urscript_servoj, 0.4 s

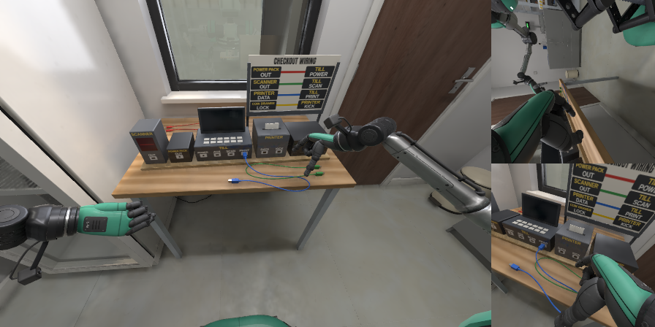R joints 35 60 -22 110 67 -62 37, 540 -237 935, 0 42 -91, 100 1 1, 72, tips 15 -12 123, 15 106 123, 7 43 74, -10 41 66, -21 40 59. L joints 62 95 -82 122 -34 31 32, 419 245 872, 71 -25 -65, 34 94 0, 17, tips 15 -24 124, 15 -69 125, 6 -44 74, -10 -40 66, -22 -39 60. Torso joints 235. Base. Head -6 34. Camera 147 -9 1292, 74 -8 -67, -10 -99 1
servoj([0.6047, 1.0402, -0.3823, 1.9201, 1.1669, -1.0851, 0.6545]) # right
rq_move(65) # right
set_thumb([0.015, -0.012, 0.123]) # right
set_index([0.015, 0.106, 0.123]) # right
set_middle([0.007, 0.043, 0.074]) # right
set_ring([-0.010, 0.041, 0.066]) # right
set_little([-0.021, 0.040, 0.059]) # right
servoj([1.0888, 1.6565, -1.4307, 2.1346, -0.5935, 0.5393, 0.5619]) # left
rq_move(209) # left
set_thumb([0.015, -0.024, 0.124]) # left
set_index([0.015, -0.069, 0.125]) # left
set_middle([0.006, -0.044, 0.074]) # left
set_ring([-0.010, -0.040, 0.066]) # left
set_little([-0.022, -0.039, 0.060]) # left
set_torso([0.235])
set_base([0.000, 0.000, 0.0000])
set_head([-0.1005, 0.6014])

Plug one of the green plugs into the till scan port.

servoj([0.6748, 0.9186, -0.5152, 1.9552, 0.8676, -1.1821, 0.8886]) # right
rq_move(140) # right
set_thumb([0.015, 0.007, 0.119]) # right
set_index([0.015, 0.084, 0.117]) # right
set_middle([0.006, 0.043, 0.074]) # right
set_ring([-0.010, 0.041, 0.065]) # right
set_little([-0.021, 0.040, 0.060]) # right
servoj([1.0888, 1.6569, -1.4305, 2.1355, -0.5942, 0.5389, 0.5626]) # left
set_thumb([0.014, -0.024, 0.124]) # left
set_ring([-0.010, -0.040, 0.067]) # left
set_little([-0.021, -0.039, 0.060]) # left
set_base([0.000, 0.000, -0.0002])
